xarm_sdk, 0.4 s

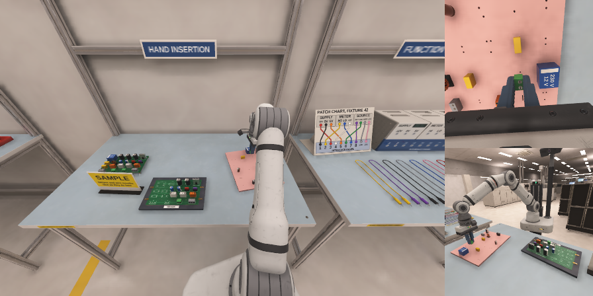R 649 -273 67, 1 0 -100, 100 -10 1, 13. Base. Head -17 38. Camera 7 124 658, 75 -24 -61, -30 -95 0
arm.set_servo_cartesian([648.9, -272.8, 66.6, 179.5, 0.2, 84.4])
arm.set_gripper_position(98)
base.move(0.0, 0.0, 0.0)
head.move(-17.4, 37.8)

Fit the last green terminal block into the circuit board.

arm.set_servo_cartesian([620.6, -190.8, 98.5, 180.0, 0.2, 84.0])
arm.set_gripper_position(3)
